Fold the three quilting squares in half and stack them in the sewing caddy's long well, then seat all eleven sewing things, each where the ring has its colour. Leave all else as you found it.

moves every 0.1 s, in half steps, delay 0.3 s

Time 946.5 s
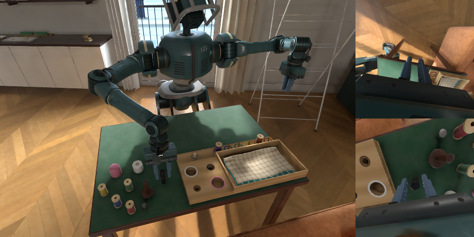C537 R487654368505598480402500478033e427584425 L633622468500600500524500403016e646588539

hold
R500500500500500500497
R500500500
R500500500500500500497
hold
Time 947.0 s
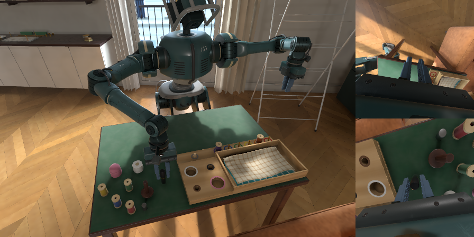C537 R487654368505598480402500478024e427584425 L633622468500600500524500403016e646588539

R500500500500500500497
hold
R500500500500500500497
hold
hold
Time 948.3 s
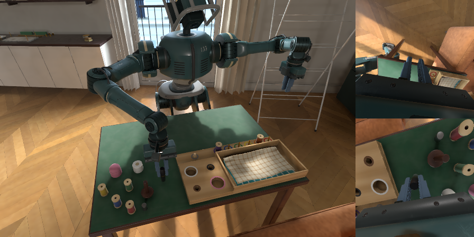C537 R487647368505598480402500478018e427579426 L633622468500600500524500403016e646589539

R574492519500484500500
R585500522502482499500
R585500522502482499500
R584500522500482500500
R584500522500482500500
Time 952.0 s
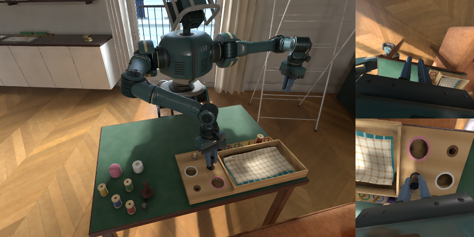C537 R534651381511598484416500446018e460583418 L633622468500600500524500403016e646588539

R500500500500500500536
hold
hold
hold
hold
hold
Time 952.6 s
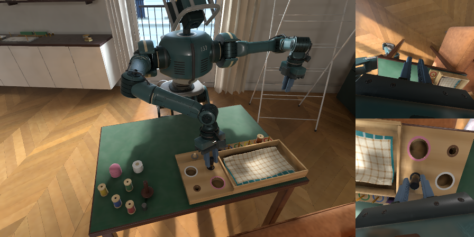C537 R534651381511598484416500446037e460583418 L633622468500600500524500403016e646588539

hold
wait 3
R500496500
R500490500
R500480500
R500472500
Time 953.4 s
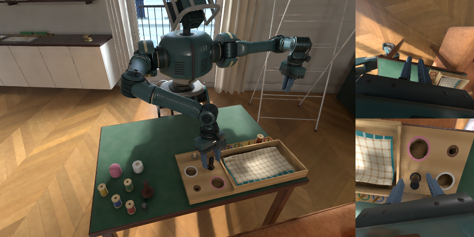C537 R534651381511598484416500446054e460583418 L633622468500600500524500403016e646588539

R500468500
R500468500
R496470499
R492474501
R477480501500504500500
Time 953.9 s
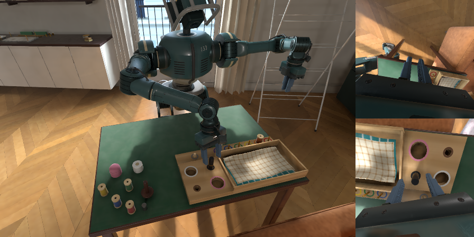C537 R534643381511598483416500446054e459579419 L633622468500600500524500403016e646588539

R450486502500510500500
R429490503500514500500
R418494502500514500500
R417498503500514500500
R415502505500516500500e431490519
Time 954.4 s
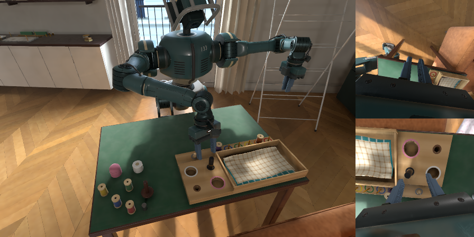C537 R521638382510598482412500453054e449576420 L633622468500600500524500403016e646588539

R415502505501516502500
R417498505501516502500
R417498503500516500500
R417500505500516500500
R415502505501516502500
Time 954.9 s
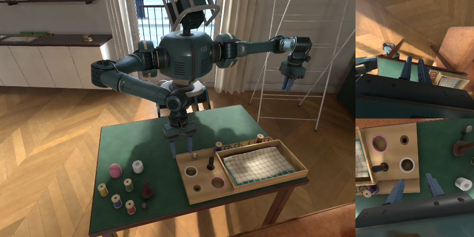C537 R498638383507598481406500467054e429574425 L633622468500600500524500403016e646589539

R415500504501514502500
R417500503500514500500
R415500505500516500500
R417502505500516500500
R423506505503516501500e460506537
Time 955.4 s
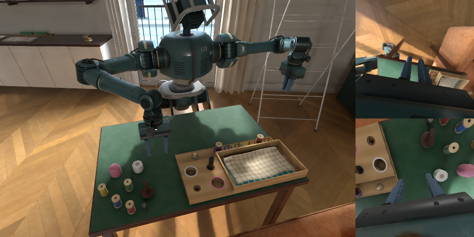C537 R475638384504598480402500481054e412577435 L633622468500600500524500403016e646589539

R440514503503512501500e470504529
R466518501500506500500
R485524501
R494528500
R498530501
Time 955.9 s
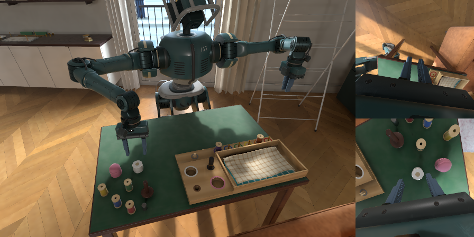C537 R460640385502598481400500491054e402579444 L633622468500600500524500403016e646588539

R500528500
R500522500
R500518500
R500510500
hold
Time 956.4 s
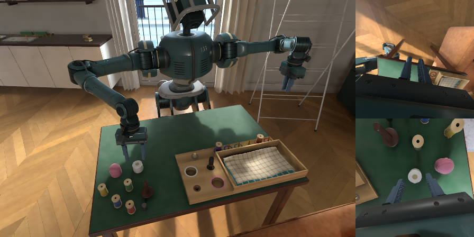C537 R459648385502598480400500491054e402581444 L633622468500600500524500403016e646588539

hold
R500506500
R503512501
R503520501
R503524501
R500522500
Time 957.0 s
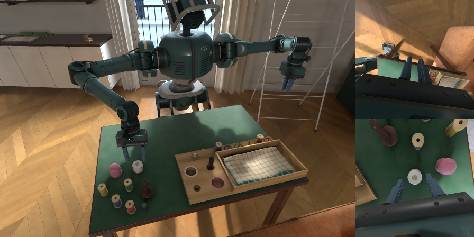C537 R459650385502598480400500491054e402582443 L633622468500600500524500403016e646588539

R500520500
R500518500
R500516500
R500512500
R502508499
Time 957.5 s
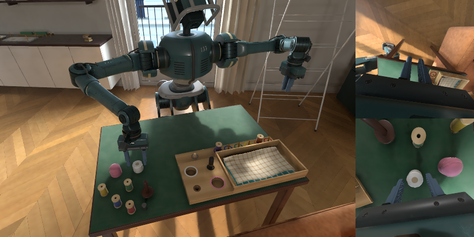C537 R459656385502598480400500491054e402584442 L633622468500600500524500403016e646588539

hold
R500500500
hold
hold
R500500500500500500497
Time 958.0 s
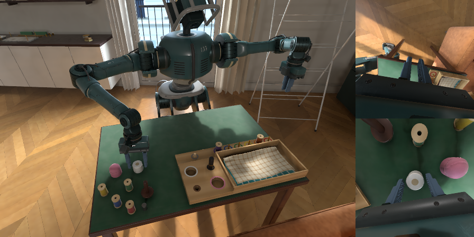C537 R459658385502598480400500491054e403585442 L633622468500600500524500403016e646588539

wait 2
R500500500500500500497
hold
R500500500500500500497
hold
R500500500500500500497
